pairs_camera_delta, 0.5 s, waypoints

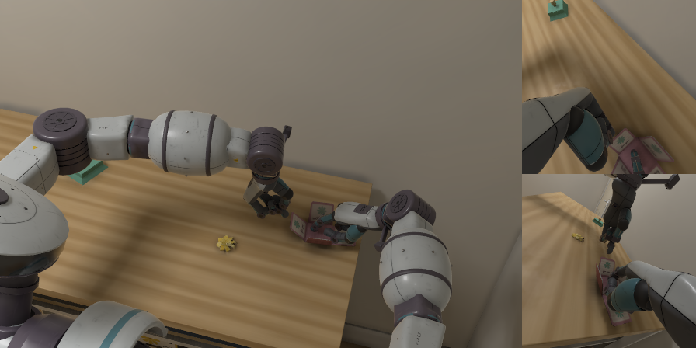R 207 174 1605, -13 65 75, -73 -58 37, 0, tips 44 96 117, 40 136 150, 7 49 80. L 57 99 1592, 58 64 50, 76 -20 -62, 0, tips 30 -55 100, 26 -60 154, 8 -54 93. Base. Camera 2055, 3 -72 -69

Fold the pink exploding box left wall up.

R: position x=+1 y=+12 z=+9 rotation rx=+0.0 ry=+0.0 rz=+0.0 thumb thumb_x=+0 thumb_y=+0 thumb_z=+0 index index_x=+0 index_y=+0 index_z=+0 middle middle_x=+0 middle_y=+0 middle_z=+0 | L: position x=+0 y=+0 z=+0 thumb thumb_x=+1 thumb_y=+0 thumb_z=+0 index index_x=+0 index_y=+1 index_z=+0 middle middle_x=+0 middle_y=+0 middle_z=+0 | base forward=+0 left=+0 turn_left=+0.0
